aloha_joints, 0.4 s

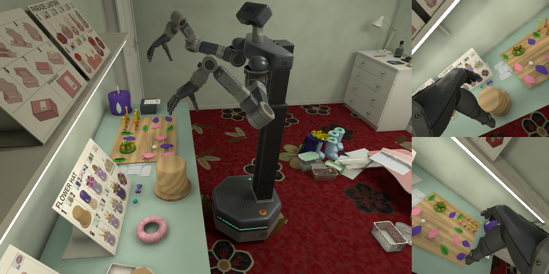R joints 15 106 -55 71 62 -106 47, 565 -62 1296, 0 0 -100, 100 0 0, 96, tips 15 -12 123, 21 106 124, 4 106 125, -13 107 122, -28 104 102. L joints 76 83 -48 97 77 -97 13, 458 400 1199, 0 0 -100, -100 0 0, 96, tips 15 12 123, 21 -106 124, 4 -106 125, -13 -107 122, -28 -104 102. Torso joints 632. Base. Camera 489 1492 1730, -10 -84 -53, -99 12 0
[1.325, 1.453, -0.835, 1.694, 1.342, -1.688, 0.226, 1.00, 0.015, 0.012, 0.123, 0.021, -0.106, 0.124, 0.004, -0.106, 0.125, -0.013, -0.107, 0.122, -0.028, -0.104, 0.102, 0.257, 1.852, -0.968, 1.235, 1.084, -1.841, 0.827, 1.00, 0.015, -0.012, 0.123, 0.021, 0.106, 0.124, 0.004, 0.106, 0.125, -0.013, 0.107, 0.122, -0.028, 0.104, 0.102, 0.632, 0.000, 0.000, 0.000]

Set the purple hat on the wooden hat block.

[1.334, 1.451, -0.829, 1.702, 1.348, -1.692, 0.225, 1.00, 0.015, 0.012, 0.123, 0.021, -0.106, 0.124, 0.004, -0.106, 0.125, -0.013, -0.107, 0.122, -0.028, -0.104, 0.102, 0.258, 1.856, -0.965, 1.247, 1.087, -1.850, 0.836, 1.00, 0.015, -0.012, 0.123, 0.021, 0.106, 0.124, 0.004, 0.106, 0.125, -0.013, 0.107, 0.122, -0.028, 0.104, 0.102, 0.632, 0.076, -0.040, 0.194]
